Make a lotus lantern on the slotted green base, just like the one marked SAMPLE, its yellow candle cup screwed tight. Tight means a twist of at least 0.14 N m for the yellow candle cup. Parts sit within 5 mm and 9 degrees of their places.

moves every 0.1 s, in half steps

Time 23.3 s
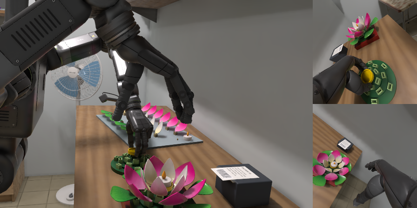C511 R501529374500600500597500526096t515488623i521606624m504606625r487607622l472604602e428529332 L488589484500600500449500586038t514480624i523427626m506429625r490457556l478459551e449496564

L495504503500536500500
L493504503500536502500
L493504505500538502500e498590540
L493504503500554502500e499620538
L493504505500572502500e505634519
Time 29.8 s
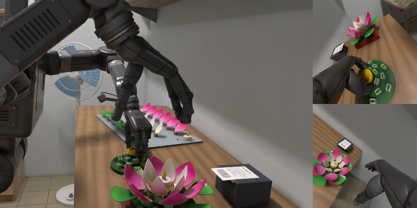C511 R501529374500600500597500526096t515488623i521606624m504606625r487607622l472604602e428529332 L487589485500600501439499579055t515488624i524419625m507418626r490460566l479461560e447519575

L502498502500424500500
L500498500500412498500
L500498500500398498500
L500498500500388498500e556530423
L500498500500384500500
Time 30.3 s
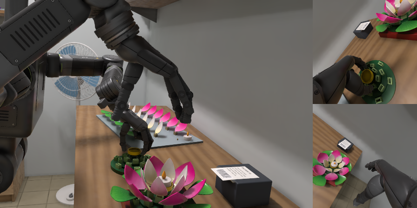C511 R501529374500600500597500525096t515488623i521606624m504606625r487607622l472604602e428529332 L487589485500600500400500509055t515488624i524419625m507418626r490460566l479461560e454527566

L500498500500380500500e556528395
L498500502502386500500e549494396
L496500501504408501500e538460408
L498498502504436501500t500496500i500504500m500504500e524450433
L498498502502468500500t500495500i500505500m500505500
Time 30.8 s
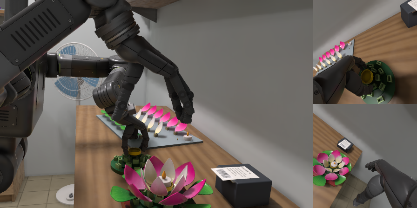C511 R501529373500600500597500526096t515488623i521606624m504606625r487607622l472604602e428528332 L488589484501600500429500430053t515488624i524419625m507418626r490460566l479461560e465524543

Li500505500m500505500
L499498504500498502500t500496500i500505500m500506500
L500498502t500496500i500505500m500506500
Lt500496500i500505500m500506500
Lt499500500i500501500m500501500
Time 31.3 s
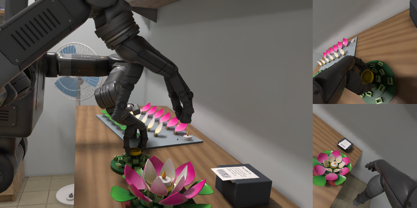C511 R501529374500600500597500526096t515488623i521606624m504606625r487607622l472604602e428529332 L488589485500600500433500426041t515482625i524426626m507427626r490460566l479461560e465524542

Lt500492499i499505499m500504498r500500499l500499499
Lt501483497i499509498m499508497r500500497l500500497
Lt502478495i499512497m499511496
Lr500500497l501500497
L498502502t502479495i499512498m500512497r500500497l501499497
L498504502r500500497
Lr500500497l500500498
Lr500500497l500500498
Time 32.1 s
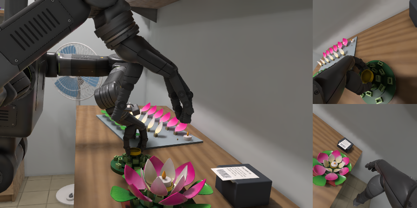C511 R501529374500600500597500526096t515488623i521606624m504606625r487607622l472604602e428529332 L487589485500600500433500426038t515480624i525427626m506427625r491460560l479460554e465524542

hold
hold
L500502502500522500500i498512497r499499498l500499498
L500502502500548500500e492478529
L500502502500576500500
L500502502500598500500r500498499l500499499e470468570
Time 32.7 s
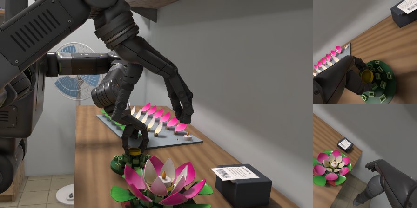C511 R501529374500600500597500526096t515488623i521606624m504606625r487607622l472604602e428529332 L488589485500600501414500450038t515480624i524428625m506428625r490459557l479459551e463520548

L498502502500608502500
L498502502500612502500e451476588
L498504502498610500500e448478581
L498502502498610500500
L498502502500600500500
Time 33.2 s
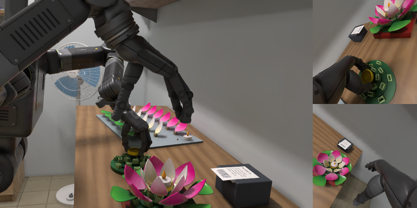C511 R501529374500600500597500526096t515488623i521606624m504606625r487607622l472604602e428529332 L488589484500600501410499543038t515481624i524428625m506428625r490458556l478458551e452513568

L496504501500590502500e480448511
Re502500500 L496504501498580502500e493424481
L497502504498562500500
L499502504498548500500e502474484
L500502502500542500500e502530512
